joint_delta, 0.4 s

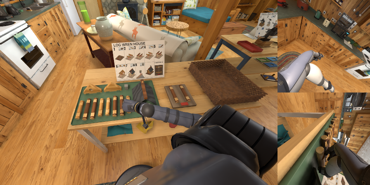R joints -3 43 -28 121 0 -41 -25, 507 -251 25, 69 -38 -62, 48 88 -1, 19, tips 15 23 124, 15 70 125, 6 44 74, -10 40 66, -21 39 60. L joints -37 100 77 129 63 -104 160, 485 384 507, 89 -7 -45, 6 -96 28, 96, tips 15 12 123, 21 -106 124, 4 -106 125, -13 -107 122, -28 -104 102. Torso joints 710. Base. Head -36 48. Camera 134 -76 622, 53 -37 -76, -58 -81 -1

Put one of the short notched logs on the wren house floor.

R499499500497499503500495t500504500i500495500m500500500r500500500l500500500 L500500500500500500500500 B500500500
